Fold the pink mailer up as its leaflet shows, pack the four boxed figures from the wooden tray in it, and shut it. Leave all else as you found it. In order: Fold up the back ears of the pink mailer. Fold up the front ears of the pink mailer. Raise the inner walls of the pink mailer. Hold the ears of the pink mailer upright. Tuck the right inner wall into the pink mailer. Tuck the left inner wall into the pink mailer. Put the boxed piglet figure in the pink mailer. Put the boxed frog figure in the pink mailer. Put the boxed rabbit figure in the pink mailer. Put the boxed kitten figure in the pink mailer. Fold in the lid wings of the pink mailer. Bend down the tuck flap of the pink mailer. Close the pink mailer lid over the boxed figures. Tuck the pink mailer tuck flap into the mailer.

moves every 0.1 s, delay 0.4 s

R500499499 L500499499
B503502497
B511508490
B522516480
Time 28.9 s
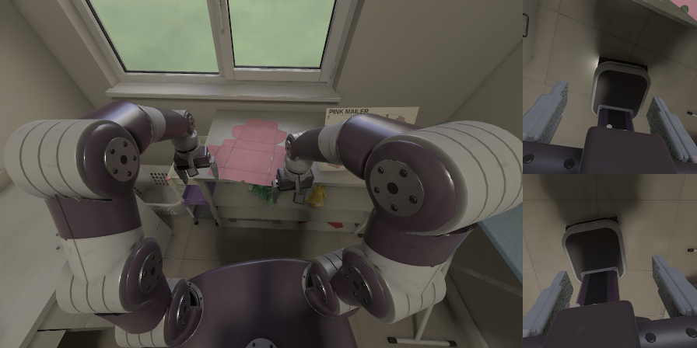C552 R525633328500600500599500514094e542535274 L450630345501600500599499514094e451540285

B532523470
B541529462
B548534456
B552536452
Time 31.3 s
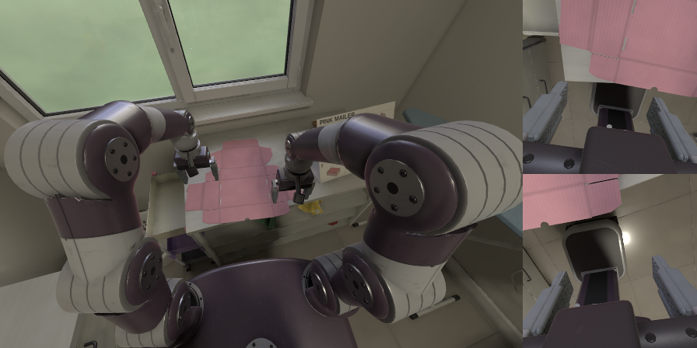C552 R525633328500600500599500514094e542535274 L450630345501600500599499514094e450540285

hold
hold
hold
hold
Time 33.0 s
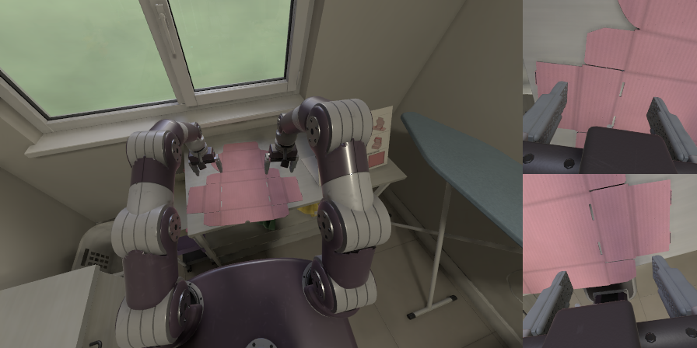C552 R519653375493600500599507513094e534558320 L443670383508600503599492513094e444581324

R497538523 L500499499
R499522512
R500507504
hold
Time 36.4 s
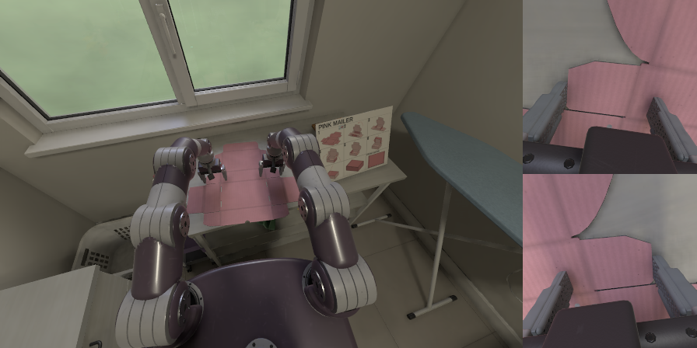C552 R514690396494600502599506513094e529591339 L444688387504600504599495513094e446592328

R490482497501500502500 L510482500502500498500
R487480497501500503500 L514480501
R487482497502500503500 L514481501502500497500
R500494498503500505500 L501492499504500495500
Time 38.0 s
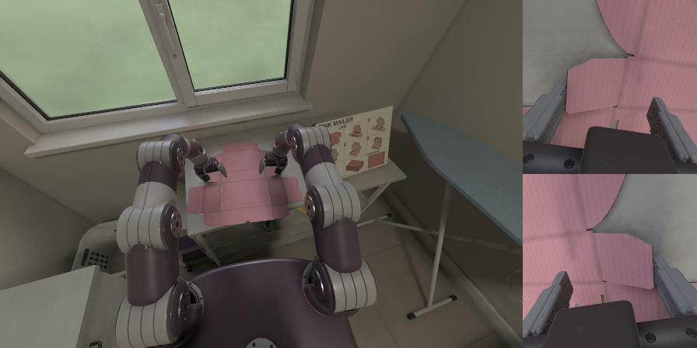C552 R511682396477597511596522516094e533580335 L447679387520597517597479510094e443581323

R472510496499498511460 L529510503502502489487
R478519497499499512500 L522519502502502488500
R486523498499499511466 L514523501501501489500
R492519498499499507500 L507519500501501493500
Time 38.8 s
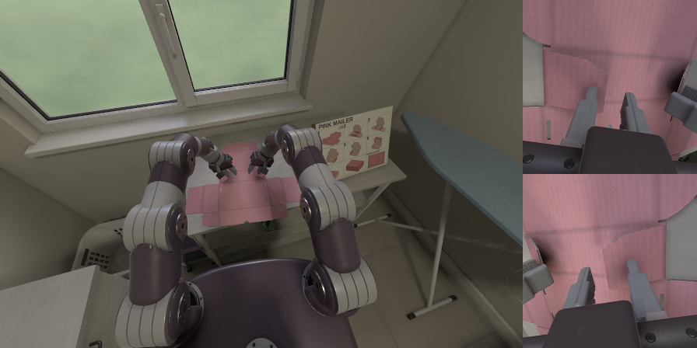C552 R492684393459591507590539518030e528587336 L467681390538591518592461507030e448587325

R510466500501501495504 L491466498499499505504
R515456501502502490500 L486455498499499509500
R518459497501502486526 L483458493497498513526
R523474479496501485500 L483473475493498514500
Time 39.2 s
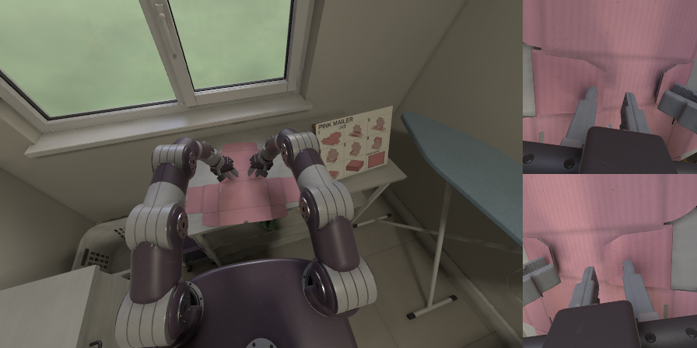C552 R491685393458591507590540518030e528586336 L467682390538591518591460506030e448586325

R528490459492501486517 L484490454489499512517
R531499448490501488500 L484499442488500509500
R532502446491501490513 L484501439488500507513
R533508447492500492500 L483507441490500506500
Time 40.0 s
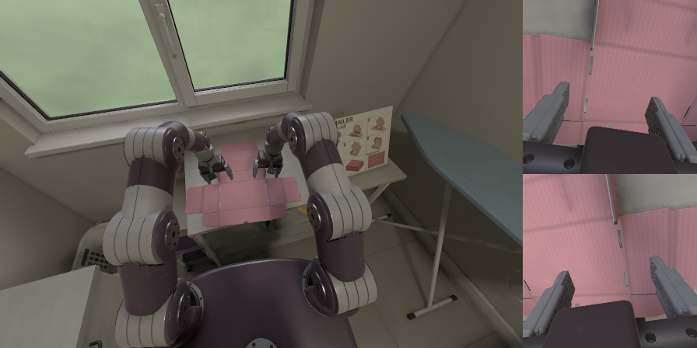C552 R509669372487599498598513513090e530563323 L455666365514599501598486513091e449563312

R512523469503500500500 L497522467502500501500
R507514483502500500500 L498514481
R503505493 L499505492501500500500
hold
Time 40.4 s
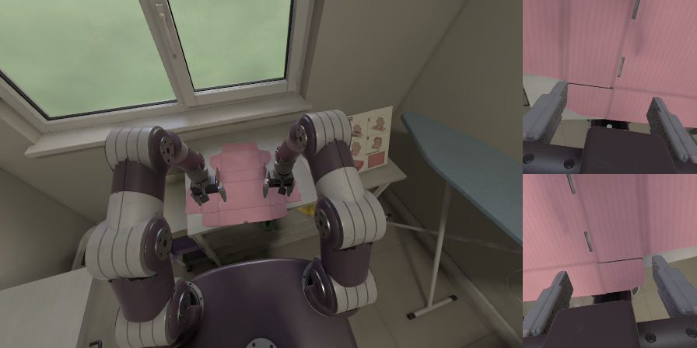C552 R520677354493599493599508512094e532561320 L450674345509600496599492514094e448561308

hold
hold
hold
hold
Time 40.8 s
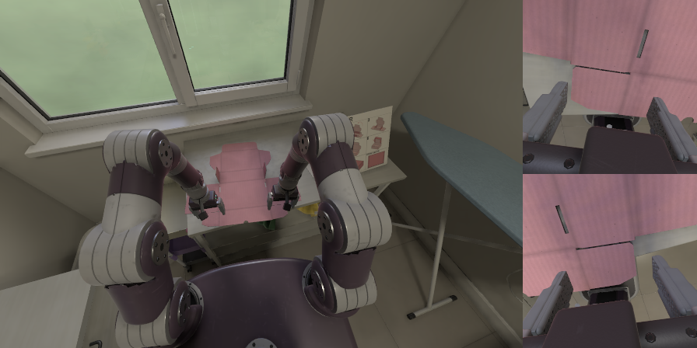C552 R523683346493600496599508513094e533562319 L449681336508600498599492514094e447562307

R499499499
hold
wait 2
R496499500 L497499499
R492500500 L494501499500501500500
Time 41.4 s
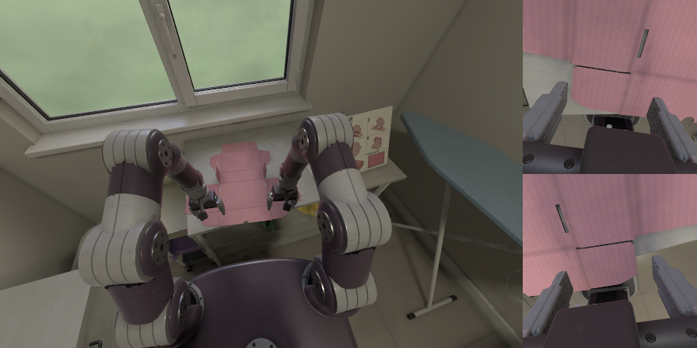C552 R523683346493600496599508513094e533562319 L449681336508600498599492514094e447562307

R494508500500499501500 L494509499
R498516499 L498516499
R500517500 L500517499
R500512499 L501512499
R497506499 L503506499
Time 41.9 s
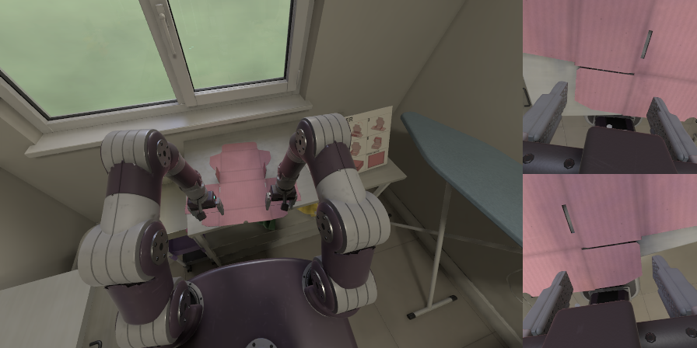C552 R521684346493600496599508513094e532563320 L447682337508600498599492513094e446563308

R494503498 L506502500
R492503498 L508501500
R491503498 L507501500
L505500500
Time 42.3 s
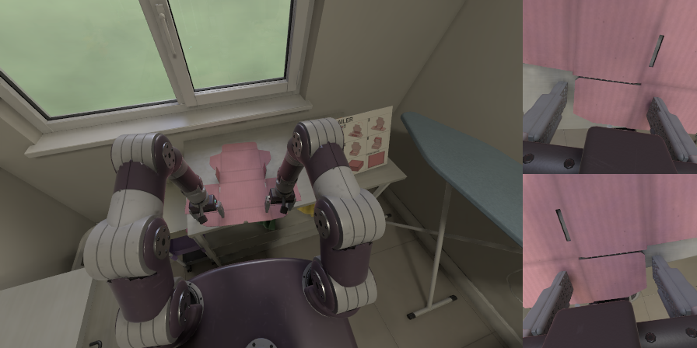C552 R520689347493600496599507513094e531567322 L448688336508600498599492513094e446567311

R494502499 L503500500
hold
hold
R494498499 L503497500
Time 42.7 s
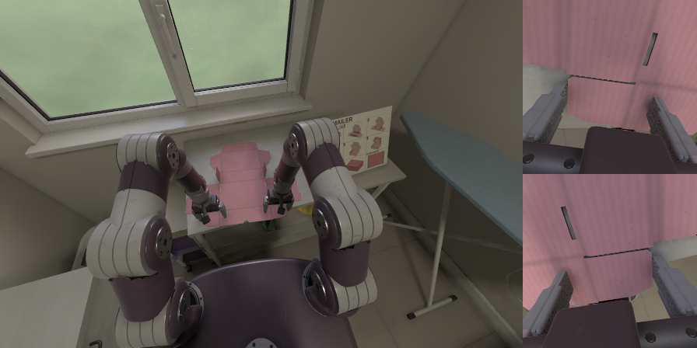C552 R519689347495600497599506513094e529567322 L449688337507600498599494513094e447567312

R494495499 L503494500
R494491499499500503500 L503490500
R494488498 L505488500500500498500
R493485498 L507485500
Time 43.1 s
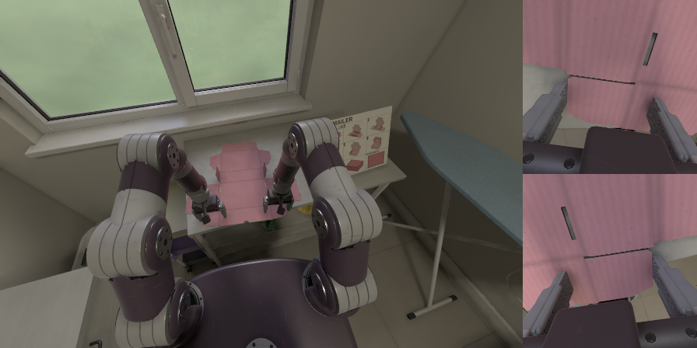C552 R519689346495600497599505513094e528567322 L449688337507600498599494513094e447567312

R491482498498500502500 L509482501499500498500
R487480498 L513480501
R487481498498499503500 L513482501499501497500
R499493499497499505500 L500493499498501495500
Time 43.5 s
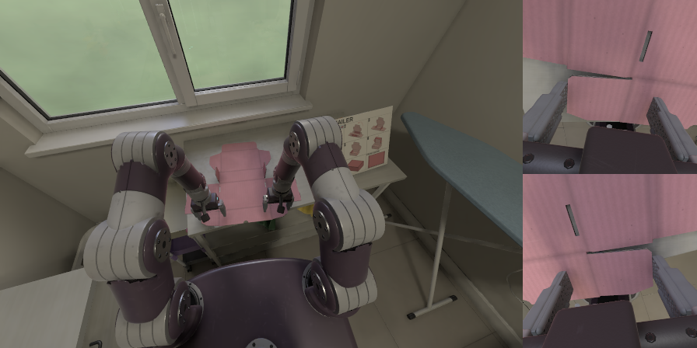C552 R518686346495600496599506513094e529565321 L450684337507600498599494514094e448565310

R513506502496500507500 L486507498498500493500
R517519503496500508500 L482520498498499491500
R512524502496500507500 L488525498498499492500
R501517499 L500517498498500495500
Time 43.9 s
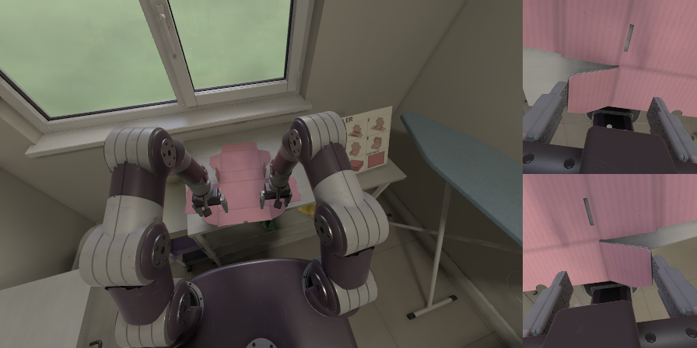C552 R515678346494600494599507513094e528560317 L453676337507600496599494514094e450559306

R491504497499500502500 L509503500
R487489497500501504500 L513489500501500497500
R488479498500501506500 L513479500501499495500
R482474497499501505500 L519475502501499495500
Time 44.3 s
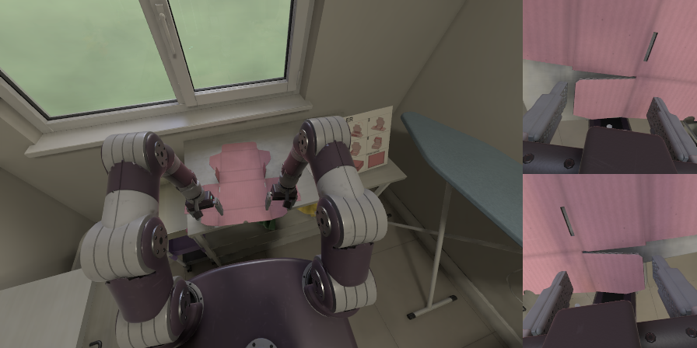C552 R521687346485598488598517512094e534566322 L447685336518598492597483515094e442566310

R475475496499500504470 L525475503500500496470
R472481495 L528481503500500497500
R472489495500500502460 L528489503500500497460
R472500495499501506476 L528501503501499494500
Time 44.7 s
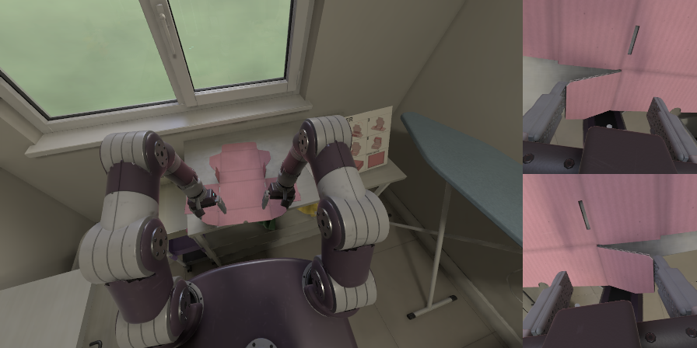C552 R514680346479597487597522511094e533563320 L453678337523597493596478515094e444563308

R472510496498502511484 L528510503502498489491
R478519497498501513500 L522519502502499488500
R486523498499501511500 L514523501502499489500
R492520498500501507500 L508520500501499493500
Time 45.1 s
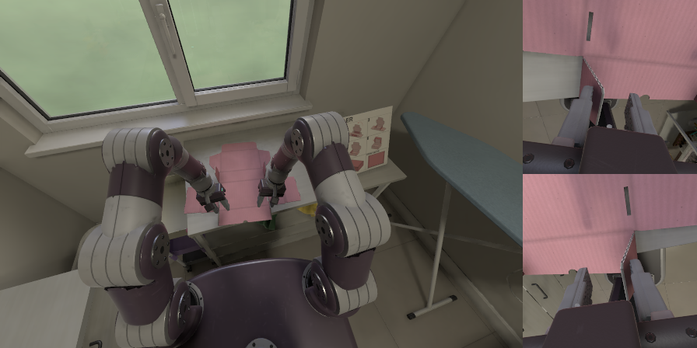C552 R504675345477596487596525511040e529560317 L463673339526596493596475515040e449560306

R496512498 L504513499
R499505498 L502506499
R501499499 L500498499
R505483499500500498500 L496483498500500502500
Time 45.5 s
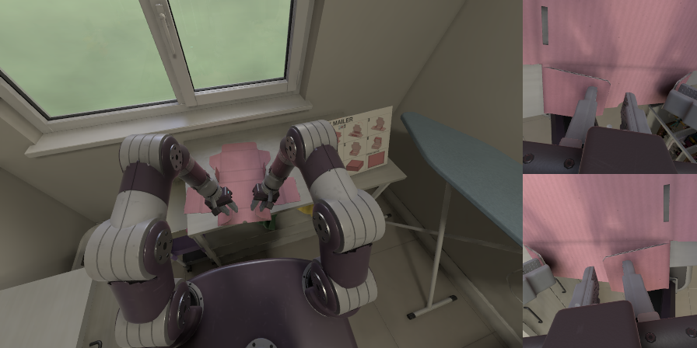C552 R496684343462591485591540508030e528569321 L472682340541591496590460516031e449568311

R510466500500499496504 L491466498499501504504
R514458500501499491500 L486457498499501509500
R517460504502499486522 L482459501499501514520
R517473524504499486500 L478472520500501514500
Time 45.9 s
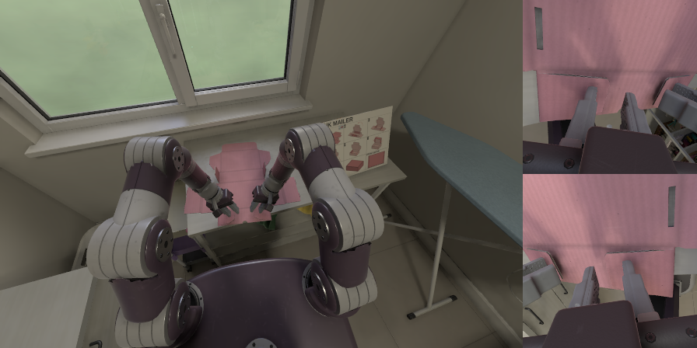C552 R496683343462591485591540508030e528568320 L472681339541591496590460516031e449567310

R516487545505499488520 L473487539502501512520
R521498550505499491500 L466499543503501511500
R528503544506499492522 L461504534504501509522
R538509535507500494500 L454509522504500508500
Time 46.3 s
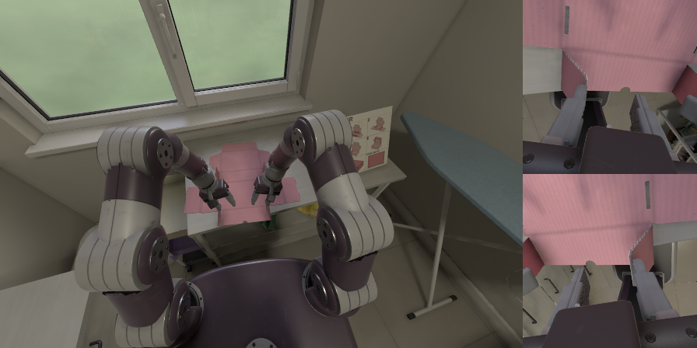C552 R501669345474596487596527510052e529557314 L466666341528596495595473515052e450557304

R546515529507500495500 L448515515505500507500
R549521523505500496500 L447522509504500505500
R547525517503500496500 L451525504502500504500
R539525512501500497500 L459525500500500503500
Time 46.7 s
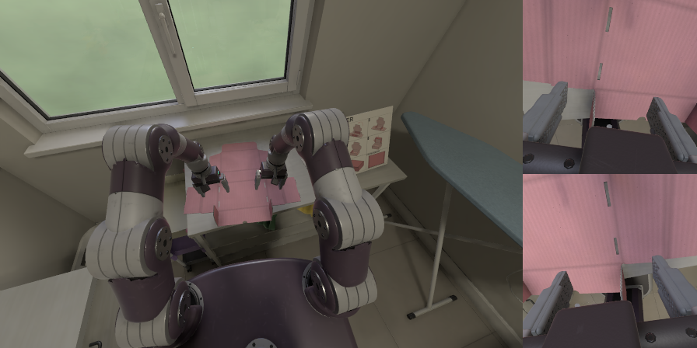C552 R511668363486599494598515513094e530560318 L452666355515599498598485513094e448560307

R530522507 L469522498
R518514503 L483513497500500501500
L494504498
hold
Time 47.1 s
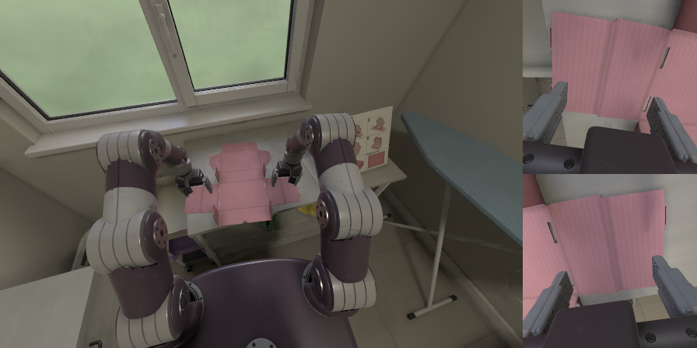C552 R532679373491600499599509514094e540568327 L429677359509600501599491513094e436569313

hold
L493499499
R500501500 L486501499500501500500
R499509499 L489509499
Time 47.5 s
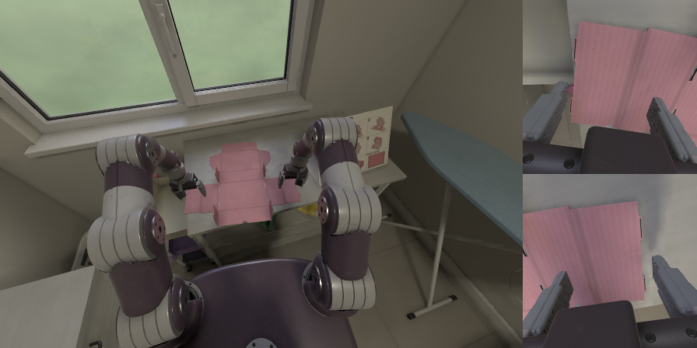C552 R536683374492600499599508514094e543571329 L425680359508600501599492513094e433571314

R498517498500501500500 L496517499
R499517498 L500517499
R498513498 L501513499
R493507497 L503506499
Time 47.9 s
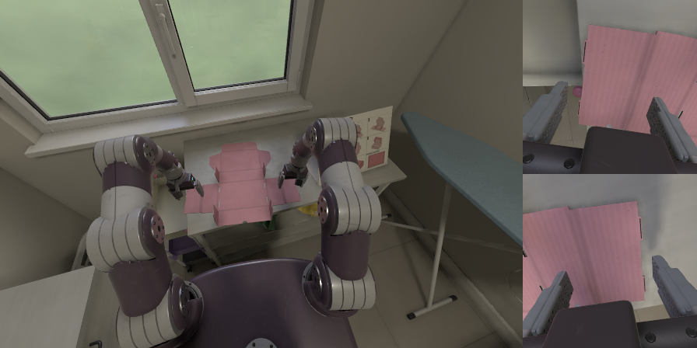C552 R536683374492600499599508514094e542571329 L421681359508600501599492512094e431572314

R487503496 L506501500
R484502496 L508500500
R485502497 L507500500
R490502498 L504499500
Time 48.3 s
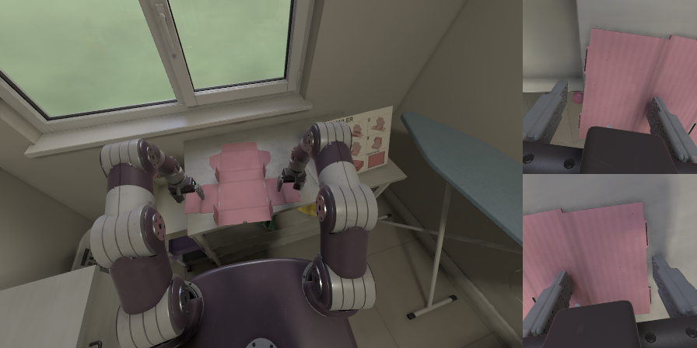C552 R535689374493600500599507513094e541575331 L422688359508600501599492512094e430577317

hold
hold
hold
R494498498 L505497500
